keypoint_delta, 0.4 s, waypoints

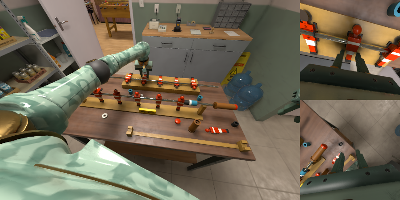R 505 312 186, 13 98 14, 75 0 -66, 35. L -38 455 610, 3 98 19, -99 0 13, 35. Base. Head 25 50. Camera 523, 0 77 64, 100 0 0

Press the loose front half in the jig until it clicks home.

R500500500 L497483500501499501501499501 B500500500 E499500
